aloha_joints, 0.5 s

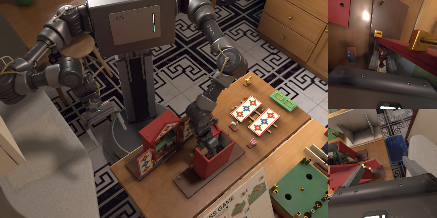R joints 86 45 -76 134 -81 -35 -28, 542 -205 341, 67 24 -71, 34 -94 0, 110. L joints 85 11 -126 79 -63 -18 93, 594 221 70, 27 28 -92, 88 32 35, 20. Torso joints 822. Base. Camera 1151 -151 1314, -56 15 -82, 27 96 -1
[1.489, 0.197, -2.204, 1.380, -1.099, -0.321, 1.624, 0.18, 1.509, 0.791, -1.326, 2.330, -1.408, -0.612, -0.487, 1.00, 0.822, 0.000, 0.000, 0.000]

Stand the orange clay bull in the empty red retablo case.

[1.486, 0.226, -2.178, 1.328, -1.065, -0.222, 1.545, 0.13, 1.509, 0.791, -1.326, 2.330, -1.408, -0.612, -0.487, 1.00, 0.822, 0.000, 0.000, 0.000]
